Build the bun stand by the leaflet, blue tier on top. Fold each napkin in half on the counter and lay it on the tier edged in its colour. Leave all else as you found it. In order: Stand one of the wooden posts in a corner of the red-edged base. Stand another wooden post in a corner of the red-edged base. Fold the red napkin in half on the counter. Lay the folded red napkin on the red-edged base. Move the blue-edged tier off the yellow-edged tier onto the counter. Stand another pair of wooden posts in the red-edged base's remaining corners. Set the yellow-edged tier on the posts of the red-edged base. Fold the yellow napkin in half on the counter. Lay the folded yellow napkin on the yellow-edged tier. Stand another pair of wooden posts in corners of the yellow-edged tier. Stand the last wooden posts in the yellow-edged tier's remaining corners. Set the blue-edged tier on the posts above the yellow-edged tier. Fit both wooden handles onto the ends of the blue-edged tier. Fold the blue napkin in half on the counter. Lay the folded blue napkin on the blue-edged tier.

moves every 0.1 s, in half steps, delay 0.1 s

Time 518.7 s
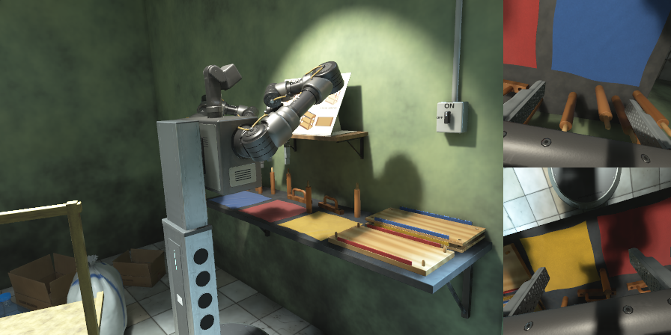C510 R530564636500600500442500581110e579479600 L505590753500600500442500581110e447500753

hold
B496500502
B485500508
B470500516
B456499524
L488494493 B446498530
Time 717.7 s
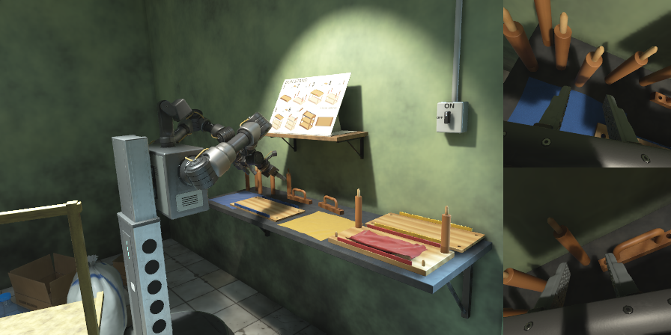C510 R542603736567559545549510414050e511527657 L501601764552575540567493426046e422520768

R519494547494482479500e503530512 L522496527518520499500
R515496533496488485500e500522508 L516496520514514498500
R507498517497492490500e501512504 L507496511508508500500
R502498506 L503498503
hold
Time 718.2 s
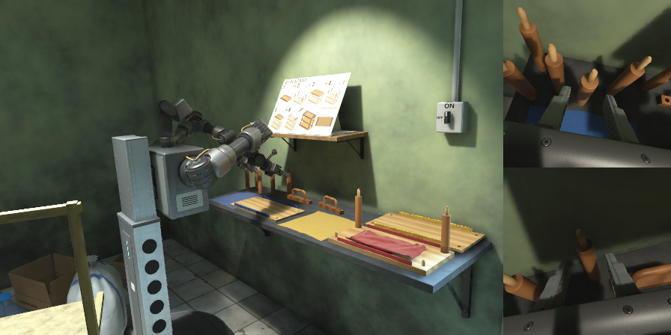C510 R545602744569553550559500419050e511532659 L505601769557571542559501419046e421522770

hold
hold
R507506504 L505508505
R515512510e511524501 L513516509
R526520518e515538502 L521528515
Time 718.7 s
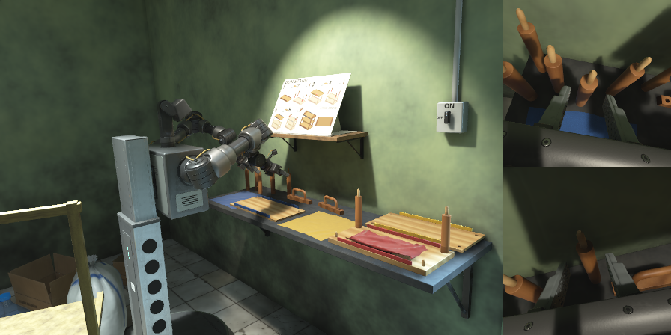C510 R547604745569553549558500419050e512534659 L506603770557571542559501419046e421523770

R534526524e512542505 L528534519
R538528525 L531538521
R536528525 L531534521
R529522521e504538507 L523528516
R521516515e507534502 L518522512
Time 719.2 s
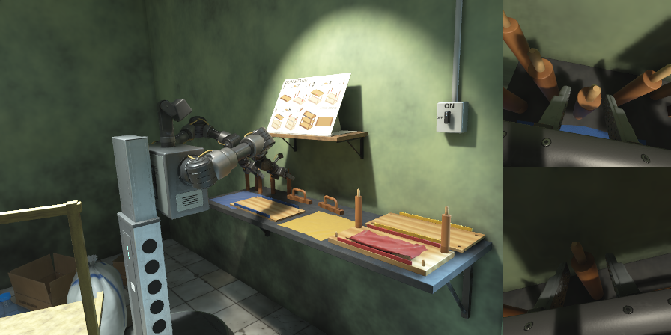C510 R555610751569553549558500419050e514544661 L513611774557571542559501419046e426531771

Re508520498 L510510506
R502502501
hold
hold
hold
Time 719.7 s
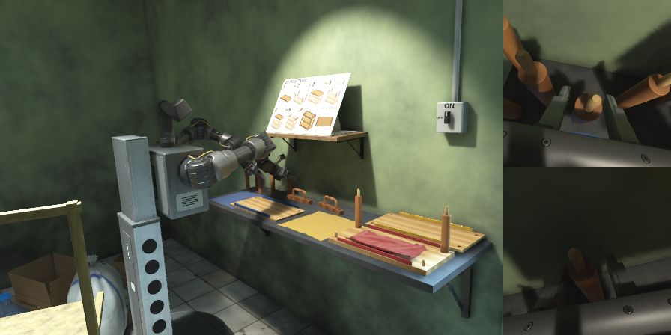C510 R556611752569553550559500419050e515547661 L514612775557571542559501419046e427532771

R500500500500500500460 L500500500500500500460
R500498500500500500460 L500500500500500500460
R500498500500500500460 L500500500500500500460
R500498500500500500460
R500500500500500500473 L500500500500500500469
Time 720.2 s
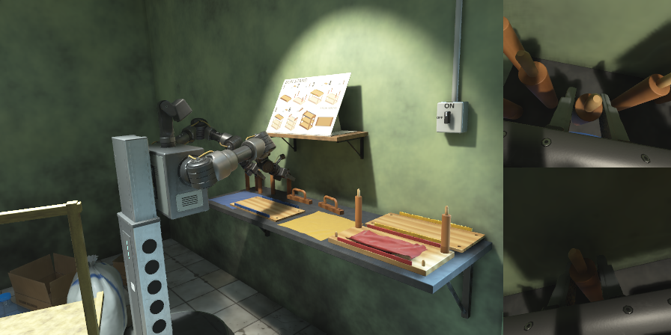C510 R556611752569553550559500419026e515547661 L514612775557571542559501419026e427532771

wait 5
R499498498 L500496500
R499494498 L500490500
R500490500 L500482500
R498486499 L498476499
R490486494500498500500 L494476493
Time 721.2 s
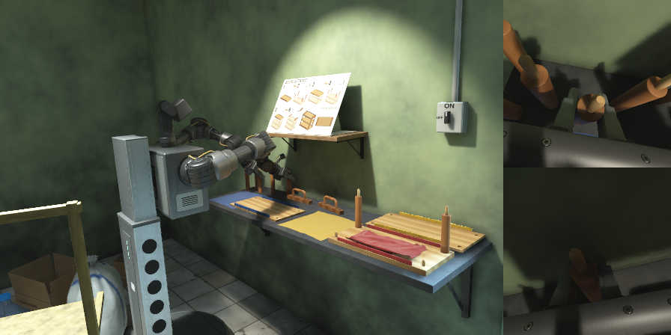C510 R556609752569553550559500419025e515546661 L514609775557571542559501419025e426531771

R480488487500496500500 L489476491
R467492478500492500500 L483480484
R457496470500490500500 L478482479
R452498468501488502500 L475482478
R453498465501488502500 L476482480
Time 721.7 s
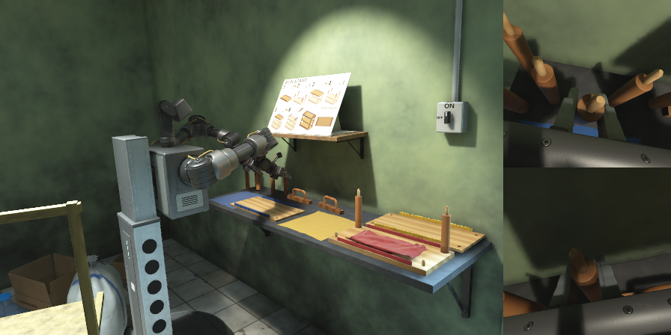C510 R549607747566553554563500422025e519540656 L510605772557571542559501419025e423526771

R464494458500488500500 L478484479500502500500
R475492449500490500500e524466460 L482486478
R493488436498488501500e535464445 L485486477498504501500
R504484424498488501500 L489488476500506500500
R510484416500488500500 L491488475500506500500
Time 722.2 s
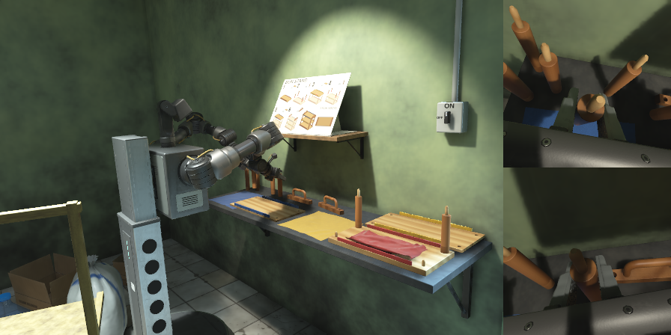C510 R542605732559553561572500430025e527533643 L505601766558571540556500417025e421523770

R511482418500488500500 L493488475500506500500
R511482418500488500500 L493488475500508500500
R511482418500488500500e539478402 L491490475500508500500e496484495
R511484418500486500500e537482394 L491490475500506500500
R511482418500486500500 L491488475500506500500
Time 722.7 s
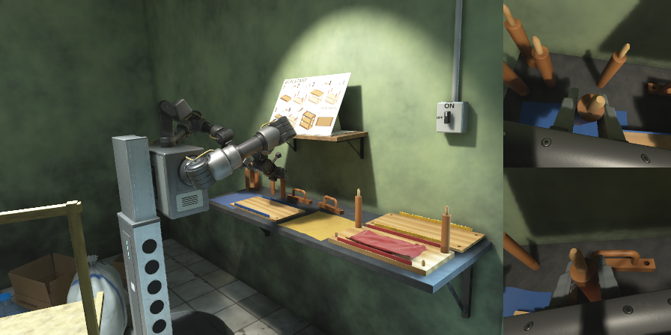C510 R544601713553553566578500437025e538527620 L503598760560571537552500414025e420520769

R511482418500488500500 L491488475500506500500
R511482420500488500500 L492488477500506500500
R507486436500490500500 L493490481500506500500
R506490453500492500500 L496492487
R503494474 L498496494
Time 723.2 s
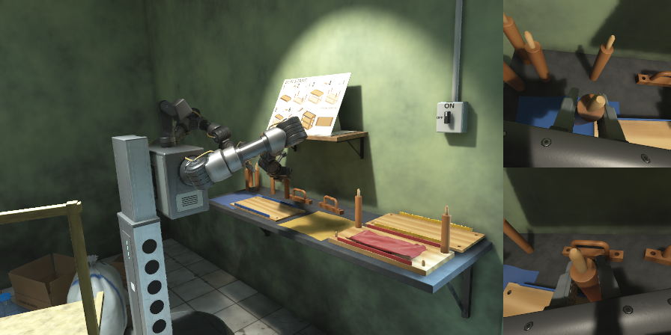C510 R547597694546553571584500446025e543528594 L502596754562571534547500412025e419517768

hold
hold
hold
hold
B498500496
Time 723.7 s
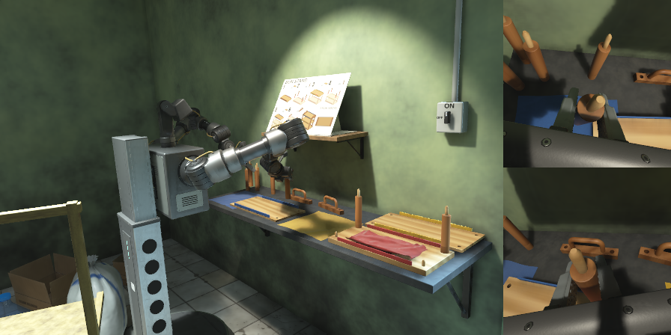C510 R547596692545553572585500447025e543529592 L501595754562571534547500412025e419517768

B490500483
B480501466
R496496493 L498496492 B471501450
R497494488 B465502440
L498496494 B461502434
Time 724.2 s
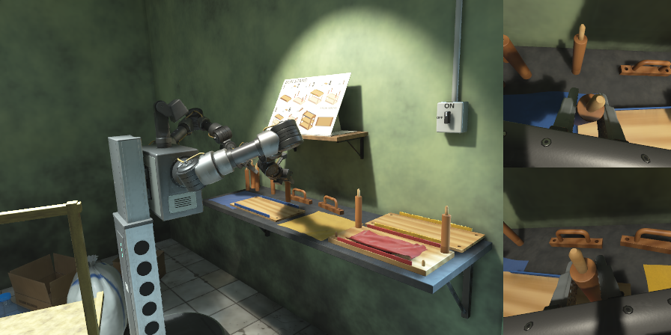C510 R545597671553553566578500438025e527529568 L507596738566571526537500407025e428517759

B460503432
B463502438
L500498500500502500500 B469502448
L501500502 B477501463
B488501480
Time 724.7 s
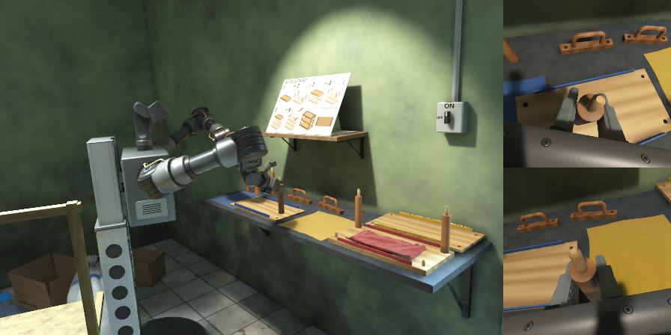C510 R533596626567552552562500421025e496529533 L511595699570570510514501401025e438517741

R504502507 L502504508 B496500492
R505502509 L502504508 B500500490
B500500478
R499498496 L499498496 B500500465
R497498490 B500500454
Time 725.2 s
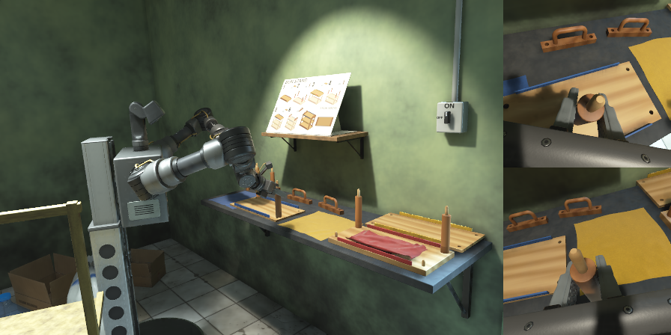C510 R532596619570553548557499418025e489529526 L514596694570571506509500400025e445517738

L500498494 B500500446
B500500438
R500500500 L500500500 B501500431
L499498498 B501500425
B500500422
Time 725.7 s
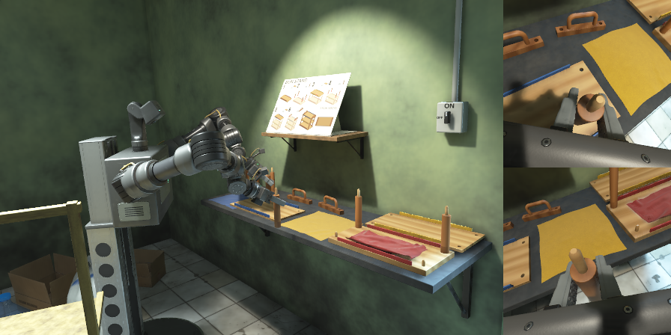C510 R528596579580553530535500406025e464529502 L529595656570571489484500401025e471517718

B500500419
B500500420
R498498501 B500500422
B500500424
B500500430
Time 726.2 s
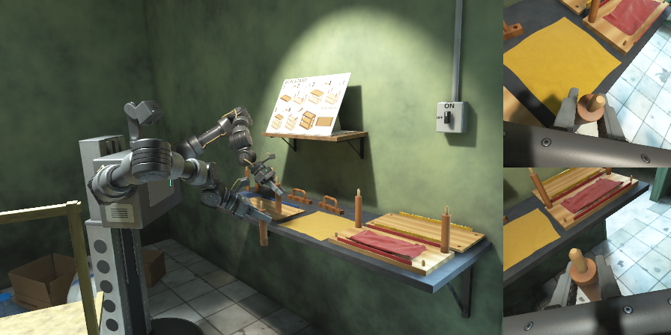C510 R512596540585553508509500400025e426529481 L533595614564571471458500409025e495517685

B500500436
B500500444
R501500504 B500500454
L501500504 B500500464
L501500504 B500500475
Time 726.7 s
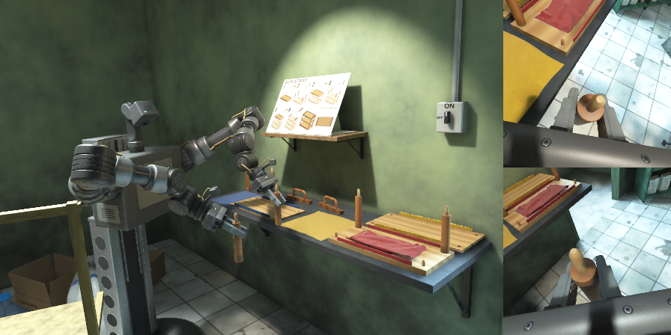C510 R492597514584553490488500401025e399529474 L528595581557571458440501420025e506517661

R501498502 B500500486
R503498503 L501500504
B500500499
B500500498
B500500496
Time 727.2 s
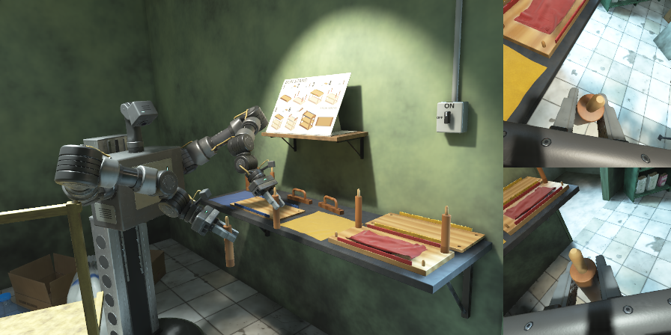C510 R489596510584553487485500401025e395529473 L527595576555571456437500422025e507517658

R498500499 L498498499500498500500 B500500494
B500500492
B500500491
L501500502 B500500490
B500500489
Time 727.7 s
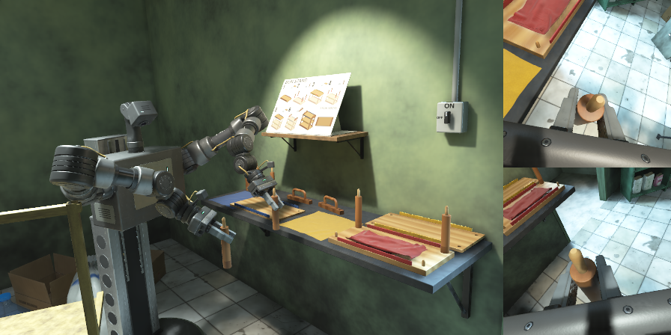C510 R485596507584553485482500402025e391529473 L526595572554571455436500423025e508517654

B500500487
B500500486
B500500485
B500500484
B500500483
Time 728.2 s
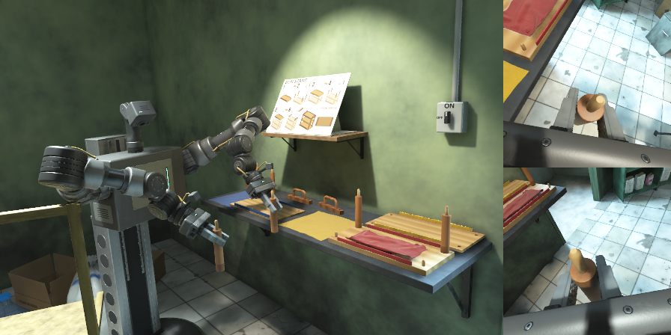C510 R480596501583553480477500403025e383529472 L523595565552571452432500427025e510517647

B500500483
B500500483
B500500482
B500500482
B500500482
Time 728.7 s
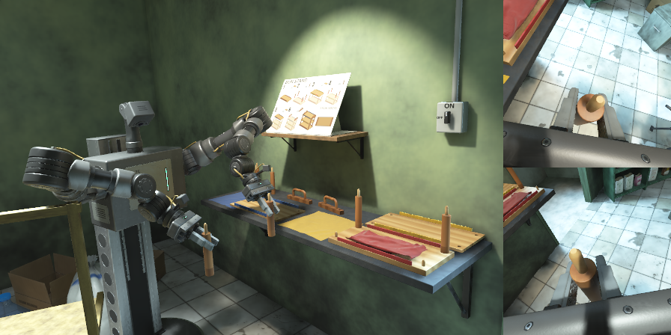C510 R472596495581553475471500404025e374529472 L520595555549571449427500431025e511517638

B500500482
B500500482
B500500483
B500500483
B500500484
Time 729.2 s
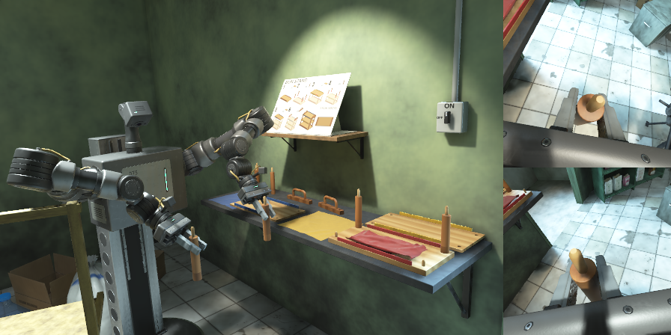C510 R464596489579553470465500406025e364529472 L515595546545571446423500436025e512517629

B500500484
B500500485
B500500486
B500500488
B500500489
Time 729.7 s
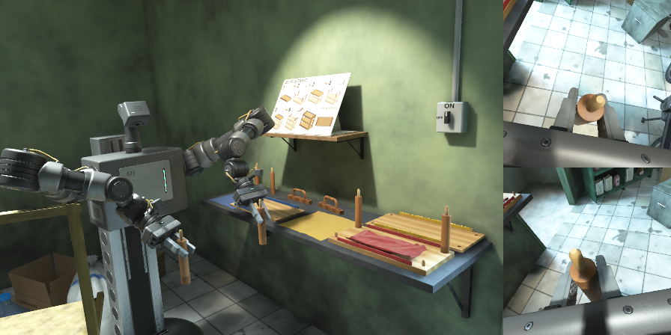C510 R456596484578553465459500409025e356529473 L510595538542571443419500441025e513517621

B500500490
B500500491
B500500492
B500500494
B500500496
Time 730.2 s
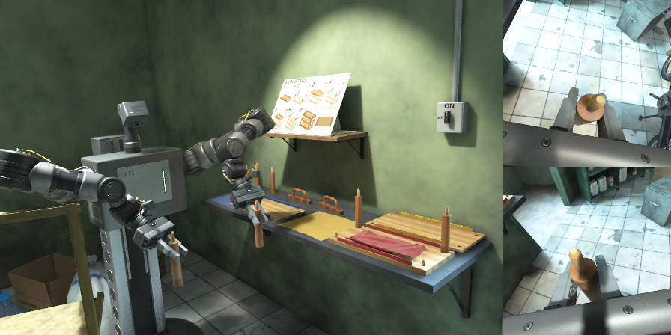C510 R452596481576553463457500410025e352529474 L508595534540571442418500443025e513517617

B500500497
hold
hold
hold
hold
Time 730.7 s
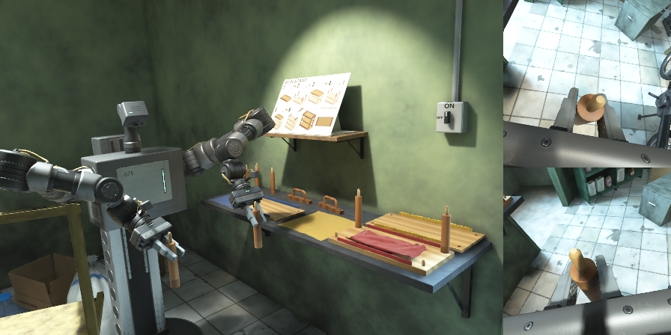C510 R451596481576553462456500410025e351529474 L507595533540571442417500444025e513517616

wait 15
R500492500e500494500 L500492500e500494500
R500480500e500480500 L500480500e500480500
R500464500e500464500 L500464500e500464500
R499452502e501452502 L499452502e499454502
R499444502e499448502 L499444502e499450504
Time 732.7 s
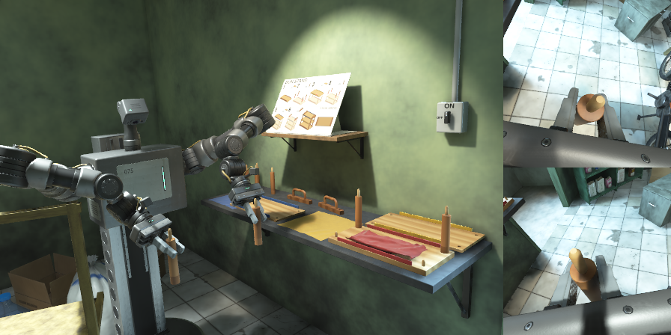C510 R451591481576553462456500410025e351522474 L508590533540571442417500444025e513511617

R498446501e499450502 L500446500e499450502
R500452500e500452500 L500452500e500452500
R500456500e500454500 L500456500e500454500
R500456500e500456500 L500456500e500456500
R500456500e500456500 L500456500e500456500
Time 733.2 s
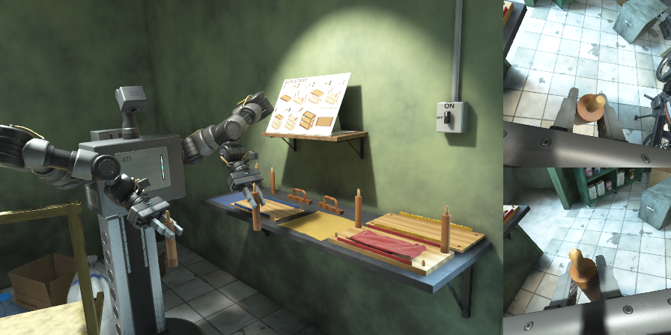C510 R451579481576553462456500410025e350510474 L508577533540571442417500444025e512499617

R501454502e500456500 L498454501e500456500
R501456502e500456500 L498456501e500456500
R500460500e500460500 L500460500e500458500
R500468500e501466498 L500468500e501464498
R500482500e501480496 L500482500e503476495
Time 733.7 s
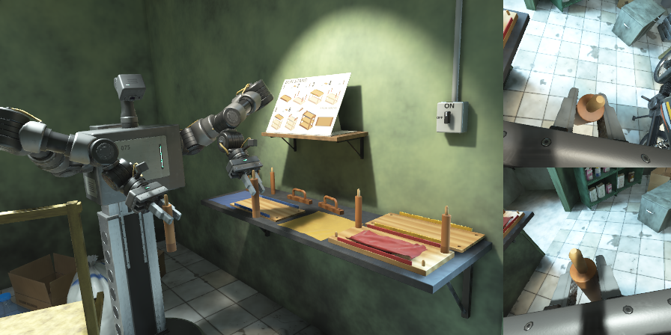C510 R451567481576553462456500410025e351500474 L507566533540571442417500444025e512488617

hold
hold
L500498500
hold
hold
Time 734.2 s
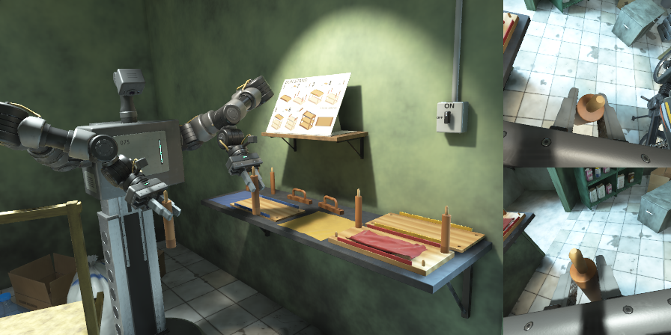C510 R451567481576553462456500410025e351499474 L507566533540571442417500444025e513487616

R498496501 L501496502
R500488500e500486500 L500488500e501490502
R500472500e500472500 L500472500e500474500
R500454500e500456500 L498456501e500458500
R498444501e499446502 L499444502e499448502
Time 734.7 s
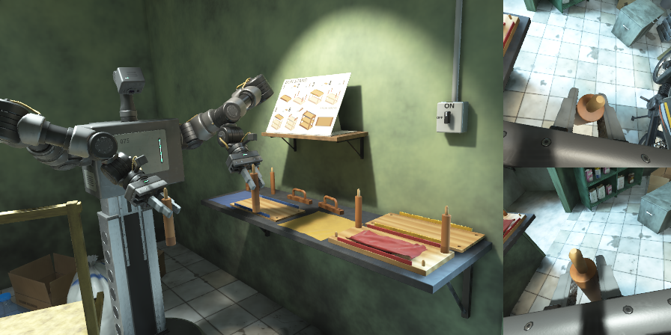C510 R451563481576553462456500410025e351494474 L508562533540571442417500444025e513482617

R499442502e499446502 L499442502e499448504
R499448502e501450502 L500448500e499450502
R500456500e500456500 L500456500e500454500
R500458500e500458500 L500458500e500456500
R500458500e500458500 L500458500e500458500
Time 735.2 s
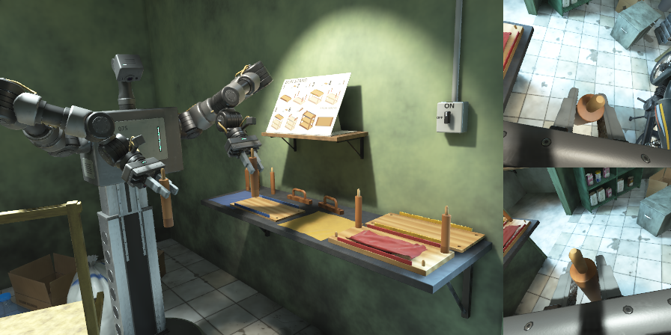C510 R451549481576553462456500410025e350481474 L507548533540571442417500444025e512470617

R500466500e501464498 L500464500e501462498
R501480502e503476497 L500478500e503474495
L500492500
R500500500
L500500500
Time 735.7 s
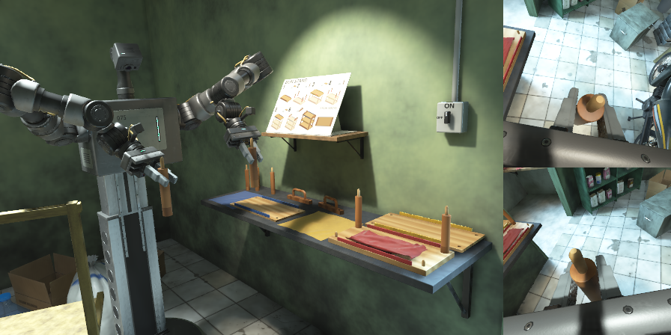C510 R451544481576553462456500410025e351476474 L507543533540571442417500444025e513465616

hold
R498496501
hold
B504500500
B509500500
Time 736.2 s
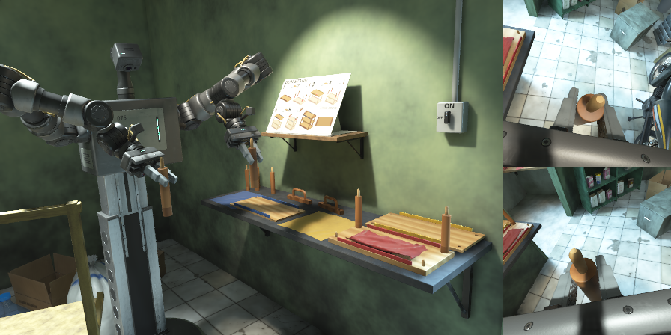C510 R451544481576553462456500410025e351476474 L507543533540571442417500444025e513465616

B515500500
B521500501
B527500501
B532500501
B537500500
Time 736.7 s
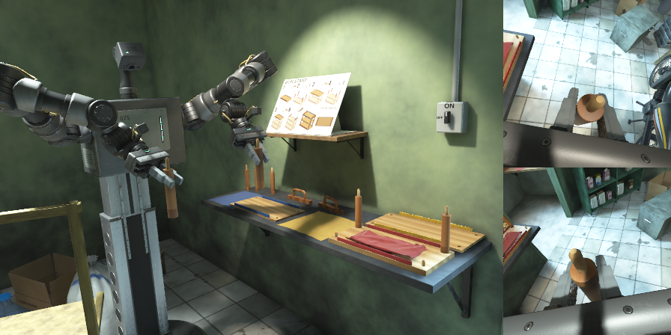C510 R459544472576553462456500410025e359476465 L516543524540571442417500444025e521465608

B543500501
B548500501
B551500501
B555500501
B560500501
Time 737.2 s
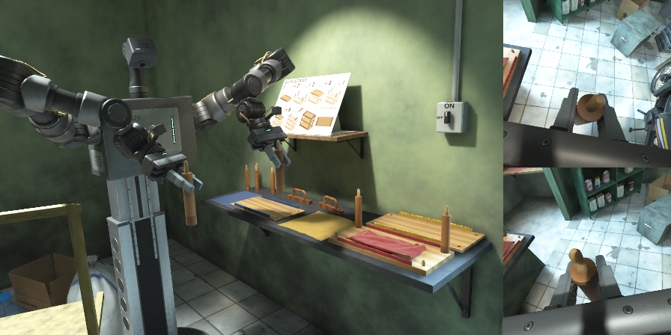C510 R475544455576553463456500410025e377476445 L531543508540571442418500443025e538465589

B563500501
B566500501
B568500502
B570500502
B572500502
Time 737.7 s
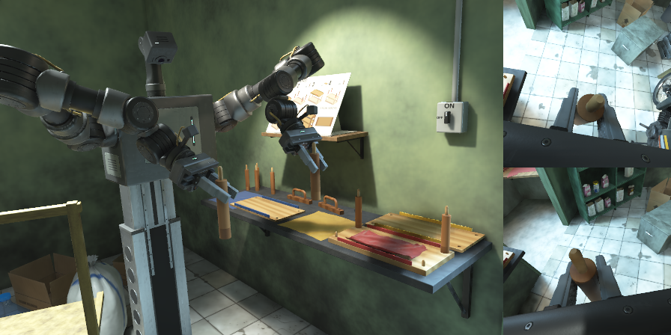C510 R499544430577553463457500410025e402476419 L555543482540571442418500443025e562465563

B574500502
B575500502
B573500501
B575500501
B574500502
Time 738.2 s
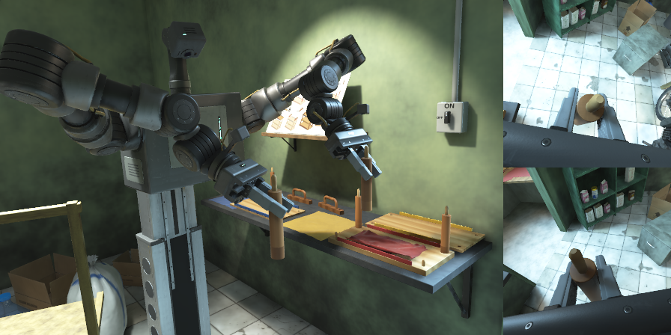C510 R526544401577553464457500410025e429476390 L582543454541571442418500443025e589465535

B573500502
B570500501
B569500501
B565500502
B563500502
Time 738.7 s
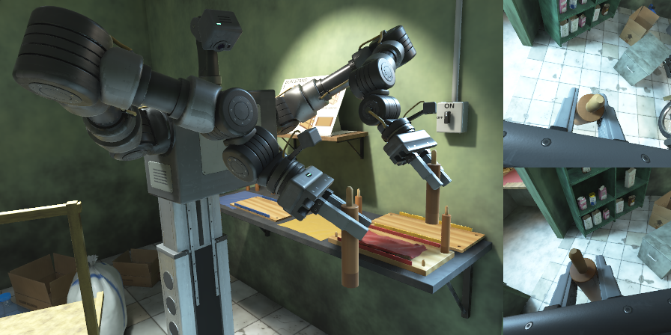C510 R553544374577553464458500409025e455476363 L608543427541571443418500442025e614465509

B560500501
B556500501
B553500501
B547500501
B542500501
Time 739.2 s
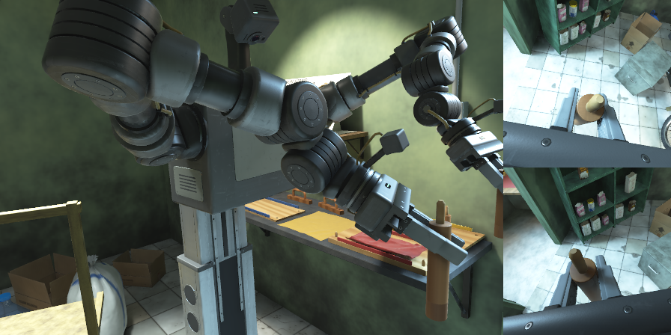C510 R574544352577553464458500409025e476476342 L629543405541571443419500442025e634465488

B538500501
B533500501
B527500501
B521500500
B515500500
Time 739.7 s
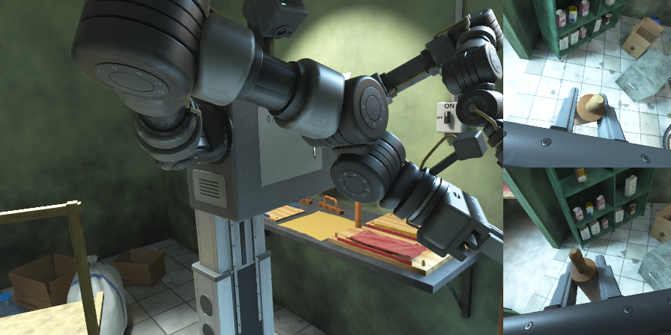C510 R587544339577553465458500409025e487476329 L643543392541571443419500442025e645465476

B510500500
hold
B501500503
B499500510
B499500518
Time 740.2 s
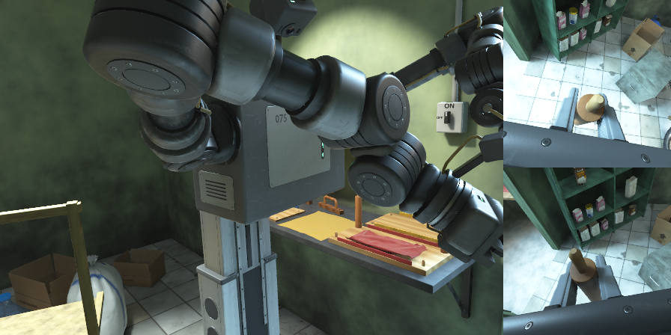C510 R590544338578553465459500409025e491476327 L645543392542571443420500441025e647465476

B500500526
R503500503 L503500503 B500500533
B500500541
R503500503 B500500547
L499498504 B500500553
